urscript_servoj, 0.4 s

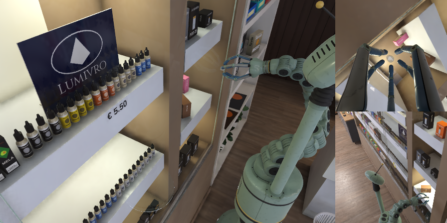R joints -24 -20 32 25 -89 27 -64, 396 -161 1421, 94 -2 -34, 4 100 3, 41, tips 0 -27 192, 26 -8 192, 16 22 192, -16 22 192, -26 -8 192. Torso joints 107. Camera 73 967 2046, 40 -67 -63, -86 -52 0
servoj([-0.4123, -0.3463, 0.5595, 0.4426, -1.5597, 0.4760, -1.1142])
rq_move(198)
set_thumb([0.000, -0.027, 0.192])
set_index([0.026, -0.008, 0.192])
set_middle([0.016, 0.022, 0.192])
set_ring([-0.016, 0.022, 0.192])
set_little([-0.026, -0.008, 0.192])
set_torso([0.107])

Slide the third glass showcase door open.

servoj([-0.3975, -0.3410, 0.5720, 0.4424, -1.5807, 0.4691, -1.1150])
rq_move(197)
